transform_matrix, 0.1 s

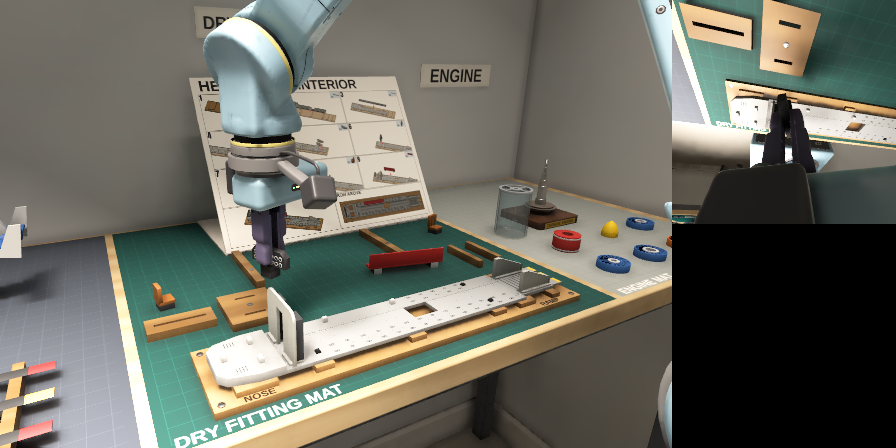R 457 147 99, 1 0 -100, 40 -92 1, 6. Camera 15 300 287, 84 -44 -32, -47 -88 1
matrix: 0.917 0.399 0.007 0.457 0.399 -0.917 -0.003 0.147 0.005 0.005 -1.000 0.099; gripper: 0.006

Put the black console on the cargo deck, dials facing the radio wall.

matrix: 0.782 0.623 0.008 0.451 0.623 -0.782 -0.001 0.154 0.005 0.005 -1.000 0.116; gripper: 0.000
